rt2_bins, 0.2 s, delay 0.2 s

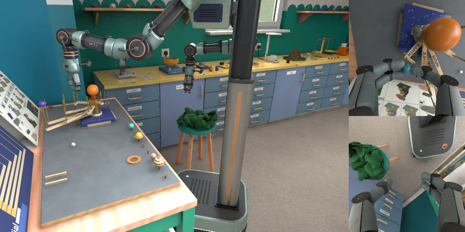R 174 -255 46, 0 -3 -100, 13 99 -3, 60, tips 0 -39 146, 12 38 146, -12 38 146. L 606 253 149, 1 0 -100, -73 68 0, 9, tips 0 14 128, 12 -12 130, -12 -12 130. Base. Camera -64 1181 477, 21 -90 -39, -97 -23 1

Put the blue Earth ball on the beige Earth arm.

0 128 128 128 128 128 128 134 128 128 128 128 128 128 128 128 128 128 128 128 128 128 195 255 128 128 129 128 128 128 128 128 128 128 128 128
